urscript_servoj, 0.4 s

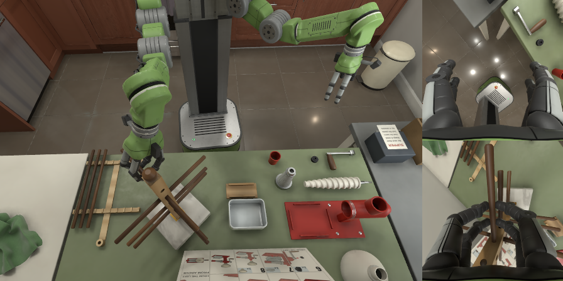R joints -4 37 43 41 111 134 -2, 699 -235 294, 25 -30 -92, -58 72 -39, 7, tips 18 -12 146, 18 11 147, -18 12 146, -18 -11 147. L joints 43 -22 84 60 124 143 -144, 402 489 210, 15 13 -98, 71 -71 2, 126, tips 18 74 147, 18 -74 147, -18 -74 147, -18 74 147. Torso joints 692. Base. Camera 953 -60 854, -50 4 -86, 11 99 -2
servoj([-0.0657, 0.6495, 0.7521, 0.7074, 1.9441, 2.3366, -0.0392]) # right
rq_move(240) # right
set_thumb([0.018, -0.012, 0.146]) # right
set_index([0.018, 0.011, 0.147]) # right
set_middle([-0.018, 0.012, 0.146]) # right
set_ring([-0.018, -0.011, 0.147]) # right
servoj([0.7433, -0.3756, 1.4667, 1.0410, 2.1645, 2.5039, -2.5104]) # left
rq_move(0) # left
set_thumb([0.018, 0.074, 0.147]) # left
set_index([0.018, -0.074, 0.147]) # left
set_middle([-0.018, -0.074, 0.147]) # left
set_ring([-0.018, 0.074, 0.147]) # left
set_torso([0.692])
set_base([0.000, 0.000, 0.0000])

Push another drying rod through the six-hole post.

servoj([-0.0933, 0.7609, 0.6403, 0.6678, 1.9896, 2.2667, 0.0461]) # right
rq_move(255) # right
set_thumb([0.018, -0.005, 0.143]) # right
set_index([0.018, 0.002, 0.144]) # right
set_middle([-0.018, 0.002, 0.142]) # right
set_ring([-0.018, -0.001, 0.143]) # right
servoj([0.7442, -0.3769, 1.4682, 1.0410, 2.1642, 2.5052, -2.5119]) # left
set_base([0.000, 0.000, -0.0001])
